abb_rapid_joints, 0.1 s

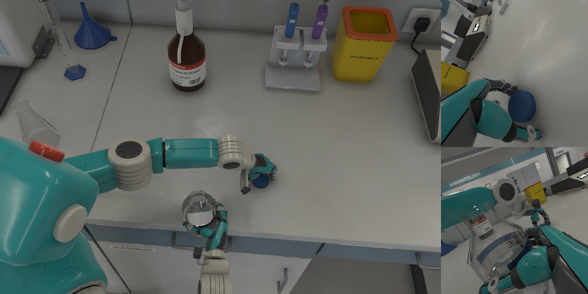R joints 20 54 -42 123 -122 5 -107, 327 -35 969, 3 99 -13, 100 -2 9, 63, tips 13 -12 80, 13 64 83, 3 63 83, -8 62 80, -19 60 72. L joints 84 -7 -80 28 65 -50 17, 503 -36 911, 0 0 -100, -93 37 0, 55, tips 10 1 82, 16 -63 83, 4 -63 83, -7 -26 44, -14 -26 39. Torso joints 355. Camera 122 -313 1720, 38 42 -83, 76 -65 2
T_ROB_R: MoveAbsJ [20.4,53.7,-41.6,123.1,-122.0,5.2,-107.4], vmax, fine, tool0;
T_ROB_R: g_MoveTo 63.4;
T_ROB_R: Set_thumb [13.2,-11.8,79.9];
T_ROB_R: Set_index [13.4,63.7,82.6];
T_ROB_R: Set_middle [2.8,62.7,82.8];
T_ROB_R: Set_ring [-8.1,62.2,80.3];
T_ROB_R: Set_little [-18.5,60.5,71.6];
T_ROB_L: MoveAbsJ [84.4,-7.4,-80.1,27.5,65.2,-50.0,17.0], vmax, fine, tool0;
T_ROB_L: g_MoveTo 54.7;
T_ROB_L: Set_thumb [9.9,1.3,82.1];
T_ROB_L: Set_index [15.6,-63.3,82.7];
T_ROB_L: Set_middle [3.7,-63.3,82.7];
T_ROB_L: Set_ring [-6.6,-26.3,43.7];
T_ROB_L: Set_little [-13.7,-26.1,39.2];
Set_torso [355.3];

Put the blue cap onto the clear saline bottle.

T_ROB_R: MoveAbsJ [20.1,52.8,-40.9,123.2,-122.6,6.2,-107.3], vmax, fine, tool0;
T_ROB_R: g_MoveTo 50.0;
T_ROB_R: Set_thumb [13.8,23.9,82.8];
T_ROB_R: Set_index [13.3,45.8,82.9];
T_ROB_R: Set_middle [3.2,48.5,81.1];
T_ROB_R: Set_ring [-8.0,59.1,80.6];
T_ROB_R: Set_little [-18.5,59.3,72.2];
T_ROB_L: MoveAbsJ [84.4,-7.5,-80.1,27.5,65.3,-50.0,16.9], vmax, fine, tool0;
T_ROB_L: g_MoveTo 55.0;
T_ROB_L: Set_thumb [10.0,1.5,82.1];
T_ROB_L: Set_index [15.6,-63.3,82.4];
T_ROB_L: Set_middle [3.7,-63.5,82.7];
T_ROB_L: Set_ring [-6.7,-26.2,43.7];
T_ROB_L: Set_little [-13.4,-26.1,39.3];
